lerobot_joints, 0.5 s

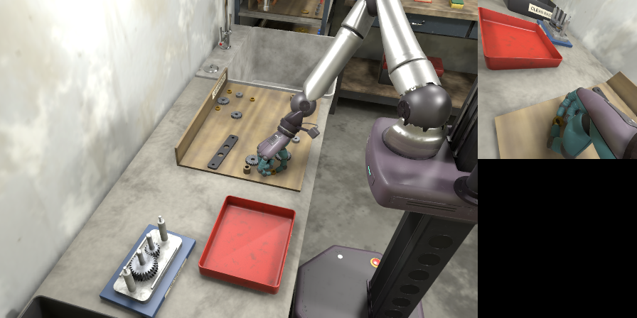R joints 67 65 45 123 -44 3 -32, 405 -25 865, -10 14 -99, 81 58 0, 8, tips 18 29 106, 18 61 108, 6 43 74, -10 40 66, -22 39 60. Torso joints 771. Base. Camera 357 810 1697, 13 -72 -68, -98 -20 1
{"j1.pos": 67.1, "j2.pos": 64.9, "j3.pos": 45.1, "j4.pos": 123.3, "j5.pos": -43.5, "j6.pos": 2.5, "j7.pos": -32.4, "grip.pos": 8, "thumb_x.pos": 17.5, "thumb_y.pos": 28.9, "thumb_z.pos": 106.3, "index_x.pos": 18.2, "index_y.pos": 60.8, "index_z.pos": 108.0, "middle_x.pos": 6.2, "middle_y.pos": 43.0, "middle_z.pos": 74.0, "ring_x.pos": -9.9, "ring_y.pos": 40.4, "ring_z.pos": 66.1, "little_x.pos": -21.6, "little_y.pos": 39.5, "little_z.pos": 59.5, "t1.pos": 771.2, "forward.pos": 0.0, "left.pos": 0.0, "turn_left.pos": 0.0}

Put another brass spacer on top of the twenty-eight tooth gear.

{"j1.pos": 68.4, "j2.pos": 63.4, "j3.pos": 47.2, "j4.pos": 124.1, "j5.pos": -42.9, "j6.pos": 4.2, "j7.pos": -32.0, "grip.pos": 0, "thumb_x.pos": 17.7, "thumb_y.pos": 33.7, "thumb_z.pos": 104.8, "index_x.pos": 18.9, "index_y.pos": 55.7, "index_z.pos": 105.8, "middle_x.pos": 6.2, "middle_y.pos": 43.4, "middle_z.pos": 67.8, "ring_x.pos": -9.9, "ring_y.pos": 40.4, "ring_z.pos": 61.0, "little_x.pos": -20.9, "little_y.pos": 39.5, "little_z.pos": 54.9, "t1.pos": 771.3, "forward.pos": -0.2, "left.pos": 0.0, "turn_left.pos": 0.0}
